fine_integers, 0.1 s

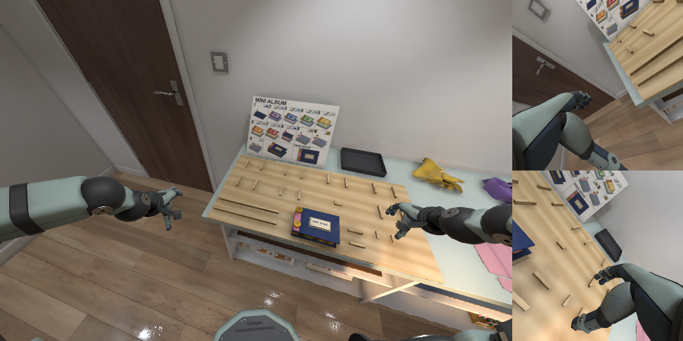R 368 -451 121, 0 0 -100, 94 -34 0, 69, tips 13 -2 104, 20 80 106, 6 80 105, -8 34 55. L 457 246 117, -1 1 -100, -100 -1 1, 81, tips 13 25 94, 18 -104 95, 4 -105 96, -11 -105 93. Base. Camera 134 -5 615, 71 -4 -71, -6 -100 0
36785,-45138,12124,-25662,-18049,32,6935,1274,-197,10440,2039,7992,10572,572,8004,10540,-827,3352,5515,45747,24640,11721,22293,-22098,-221,8060,1314,2549,9383,1801,-10373,9499,366,-10501,9574,-1093,-10504,9251,0,0,0

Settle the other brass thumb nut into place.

done
